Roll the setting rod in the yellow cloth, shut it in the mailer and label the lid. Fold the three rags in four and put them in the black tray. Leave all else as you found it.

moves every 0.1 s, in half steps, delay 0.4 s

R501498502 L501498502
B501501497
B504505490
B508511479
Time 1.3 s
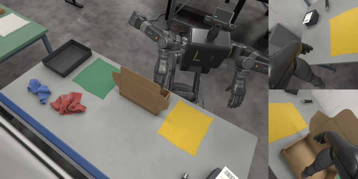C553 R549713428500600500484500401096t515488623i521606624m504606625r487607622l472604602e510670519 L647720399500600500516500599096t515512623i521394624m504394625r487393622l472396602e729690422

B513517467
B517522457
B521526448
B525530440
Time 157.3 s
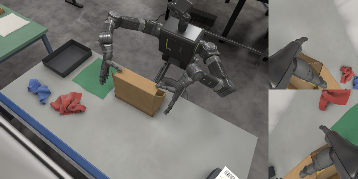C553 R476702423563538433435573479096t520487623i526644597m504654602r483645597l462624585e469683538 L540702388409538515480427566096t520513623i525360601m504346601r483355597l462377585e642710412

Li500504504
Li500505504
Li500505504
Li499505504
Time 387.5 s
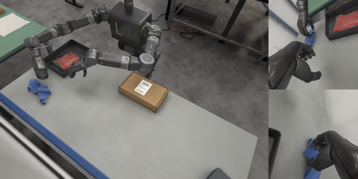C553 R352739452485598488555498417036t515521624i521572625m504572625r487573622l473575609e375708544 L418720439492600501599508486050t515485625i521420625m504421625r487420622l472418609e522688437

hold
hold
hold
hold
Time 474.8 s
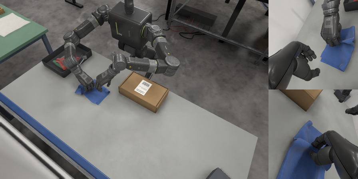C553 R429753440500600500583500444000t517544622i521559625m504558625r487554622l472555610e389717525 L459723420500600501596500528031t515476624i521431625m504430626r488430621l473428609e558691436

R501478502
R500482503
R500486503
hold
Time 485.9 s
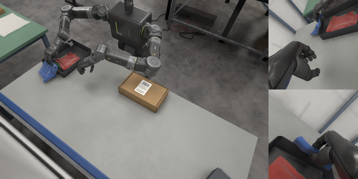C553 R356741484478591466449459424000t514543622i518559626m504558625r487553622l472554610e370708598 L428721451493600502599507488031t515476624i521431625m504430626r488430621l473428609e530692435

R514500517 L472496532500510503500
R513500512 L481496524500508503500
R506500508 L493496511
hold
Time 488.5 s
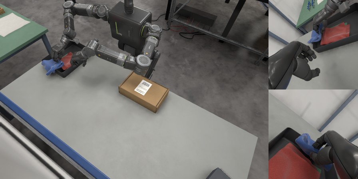C553 R364744495476590464450457425000t514543622i518559626m504558625r487553622l472554610e373704608 L415720463490599503596510473031t515476624i521431625m504430626r488430621l473428609e517693438

R514502517498500501500
R510500515
R510500512
hold
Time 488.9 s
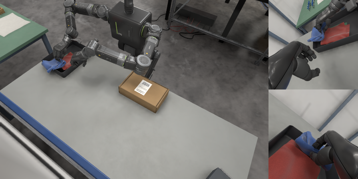C553 R366745498475589463450455426000t514543622i518559626m504558625r487553622l472554610e374702611 L415720463490599503596510473031t515476624i521431625m504430626r488430621l473428609e517693438

R504498502
hold
hold
hold
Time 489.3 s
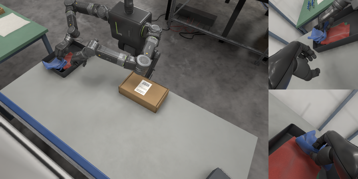C553 R368745501475589462450454426000t514543622i518559626m504558625r487553622l472554610e375700614 L415720463490599503596510473031t515476624i521431625m504430626r488430621l473428609e517693438

hold
hold
R504496505
R508496509
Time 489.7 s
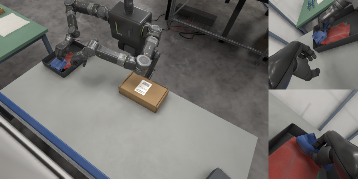C553 R369746501475589462450455426000t514543622i518559626m504558625r487553622l472554610e375700614 L415720463490599503596510473031t515476624i521431625m504430626r488430621l473428609e517693438

R512496514
R514496517502500499500
R517496520
R515496521502500499500
R515496518502500499500
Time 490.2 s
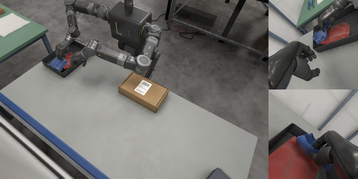C553 R369745502475589462450455426000t514543622i518559626m504558625r487553622l472554610e375700615 L415720463490599503596510473031t515476624i521431625m504430626r488430621l473428609e517693438

R515498518502500499500
R515500518502500499500
R514500520503500497500
R514500520
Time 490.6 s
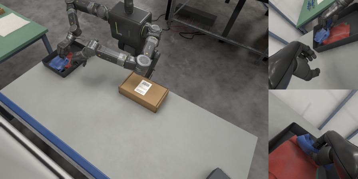C553 R372745506475590463450456426000t514543622i518559626m504558625r487553622l472554610e377697618 L415720463490599503596510473031t515476624i521431625m504430626r488430621l473428609e517693438

R515500518503500497500
R513502515
R509500511
R507500505
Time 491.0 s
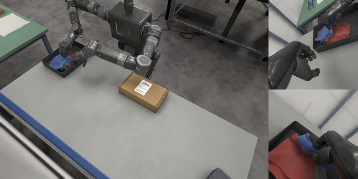C553 R374745510477590464449457425000t514543622i518559626m504558625r487553622l472554610e378694620 L415720463490599503596510473031t515476624i521431625m504430626r488430621l473428609e517693438

R504498502501500502500
hold
hold
R498496494502500499500
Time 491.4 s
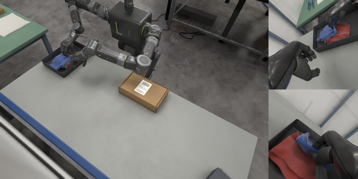C553 R376746513478591465449459425000t514543622i518559626m504558625r487553622l472554610e380691622 L416720463490599503596510473031t515476624i521431625m504430626r488430621l473428609e517693438

R494496487503500497500
R489496481505500496500
R487498475506500495500
R482496473507500496500
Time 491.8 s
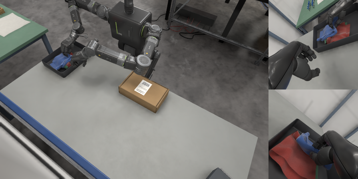C553 R377746513477591466449459424000t514543622i518559626m504558625r487553622l472554610e380691622 L415720463490599503596510473031t515476624i521431625m504430626r488430621l473428609e517693438

R484496472509500495500
R482496473510500494500
R483494470510500494500
R482492473510500494500
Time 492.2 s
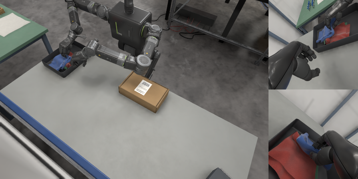C553 R374746510480593469448463423000t514543622i518559626m504558625r487553622l472554610e378695619 L415720463490599503596510473031t515476624i521431625m504430626r488430621l473428609e517693438

R484492472512500493500e483514462
R485490473512500493500e485512460
R485486473510500494500
R485484476509500492500
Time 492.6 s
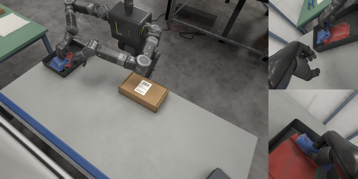C553 R370746504484596476447471421000t514543622i518558626m504558625r487553622l472554610e374701613 L415720463490599503596510473031t515476624i521431625m504430626r488430621l473428609e517693438

R485478476508500494500
R488472479509500495500
R490470482507500496500
R494470487506500498500
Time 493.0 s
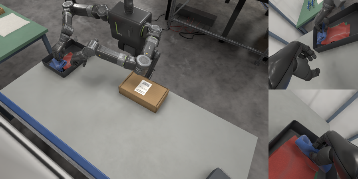C553 R367745498489598484445481418000t514543622i518558626m504558625r487552622l472554610e371704605 L415720463490599503596510473031t515476624i521431625m504430626r488430621l473428609e517693438

R495470491503500497500
R496468493503500497500
R496466493
R499464493504500499500
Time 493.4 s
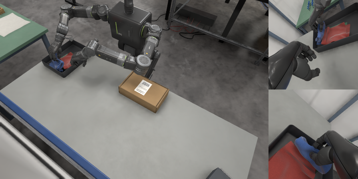C553 R364741495493599489445487418000t514543622i518558626m504558625r487552622l472554610e369705597 L415720463490599503596510473031t515476624i521431625m504430626r488430621l473428609e517693438

R499462496l500499500
R500464497503500497500
R500464497
R502464499502500499500
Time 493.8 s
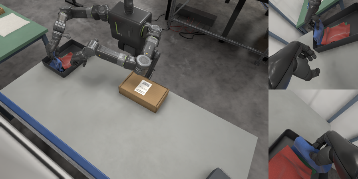C553 R362734492496600492445491417000t514543622i518558626m504558625r487552622l472554610e368705593 L415720463490599503596510473031t515476624i521431625m504430626r488430621l473428609e517693438

R503464500
R504466502503500500500
R504464502
R504464502502500499500
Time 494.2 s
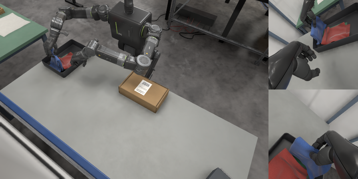C553 R362727492497600495445494417000t514543622i518558626m504558625r487552622l472553610e368704590 L415720463490599503596510473031t515476624i521431625m504430626r488430621l473428609e517693438

R504466505
R505472506
R505478503
R504486502
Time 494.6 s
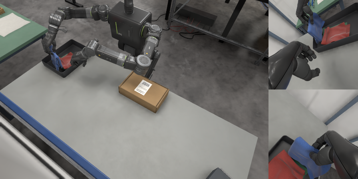C553 R362720492497600496445495417000t514543622i518558626m504558625r487552622l472553610e367702587 L415720463490599503596510473031t515476624i521431625m504430626r488430621l473428609e517693438

hold
hold
hold
hold
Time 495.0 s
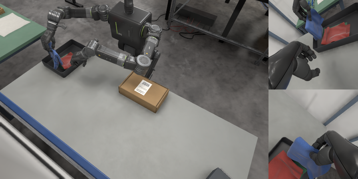C553 R362715492498600496444496417000t514543622i518558626m504558625r487552622l472553610e367700586 L415720463490599503596510473031t515476624i521431625m504430626r488430621l473428609e517693438

hold
hold
hold
hold
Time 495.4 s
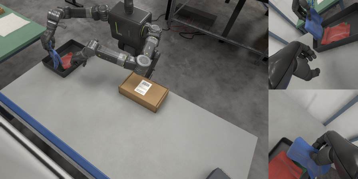C553 R362715493498600496444496417000t514543622i518558626m504558625r487552622l472553610e367700586 L415720463490599503596510473031t515476624i521431625m504430626r488430621l473428609e517693438

hold
hold
hold
hold
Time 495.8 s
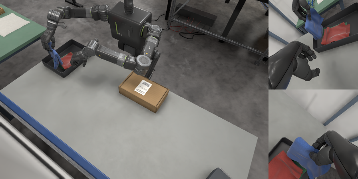C553 R362714493498600496444496417000t514543622i518558626m504558625r487552622l472553610e367700586 L415720463490599503596510473031t515476624i521431625m504430626r488430621l473428609e517693438

R511494507503498497500
R516492513505494496500
R524488519506490495500
R529488525508488494500
R532488528509486492500
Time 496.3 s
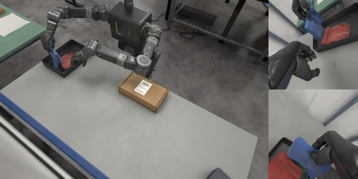C553 R362715493498600496445496417000t514543622i518558626m504558625r487552622l472553610e367700586 L415720463490599503596510473031t515476624i521431625m504430626r488430621l473428609e517693438

R532492528509486492500
R533494530509486492500
R533494530509488492500e502492514
R535496533508490491500e503492519
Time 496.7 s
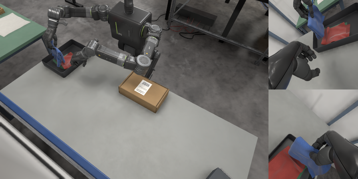C553 R367713497502600501451502413000t514543622i518558626m504558625r487552622l472553610e367699587 L415720463490599503596510473031t515476624i521431625m504430626r488430621l473428609e517693438

R538498536508490491500e504492523
R539500537508490491500
R537502537508490491500
R530506530508490491500
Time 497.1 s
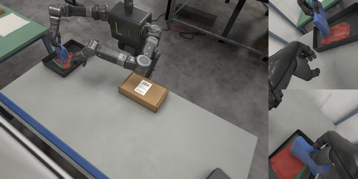C553 R373712503508599508459510409000t514543622i518558626m504558625r487552622l472553610e367698590 L415720463490599503596510473031t515476624i521431625m504430626r488430621l473428609e517693438

R524506522506492492500
R515514511506494492500
R507522505508496491500
R503526500508498494500
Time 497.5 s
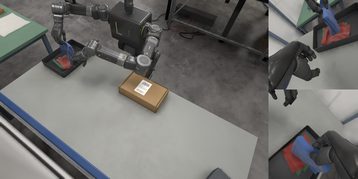C553 R381713511513598514467518407000t514543622i518558626m504558625r487552622l472553610e368697595 L416720463490599503596510473031t515476624i521431625m504430626r488430621l473428609e517693438

R503522500506500495500
R503512500
hold
R503498500
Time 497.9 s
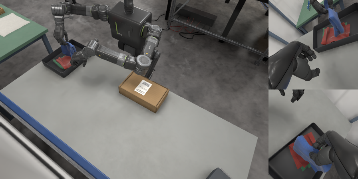C553 R383717514519596520472524407000t514543622i518558625m504557625r487552622l472553610e369697597 L415720463490599503596510473031t515476624i521431625m504430626r488430621l473428609e517693438

hold
hold
hold
hold
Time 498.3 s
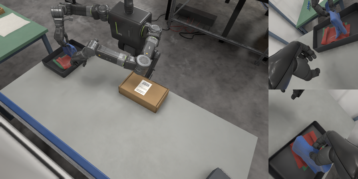C553 R383719514520596521472527408000t514543622i518558625m504557624r487552622l472553610e369698596 L415720463490599503596510473031t515476624i521431625m504430626r488430621l473428609e517693438

hold
hold
hold
hold
